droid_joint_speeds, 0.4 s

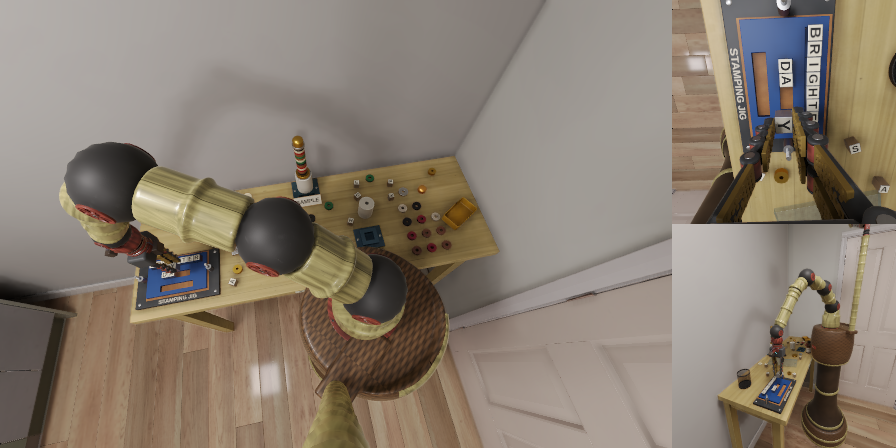R joints -23 47 18 80 -1 35 154, 634 256 139, -1 -2 -100, 76 -65 0, 21. Torso joints 547. Camera 20 148 1070, 26 -34 -90, -79 -62 1

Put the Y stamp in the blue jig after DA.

[-0.02, 0.23, 0.00, -0.20, 0.00, -0.03, 0.02, 0.90, 0.000]
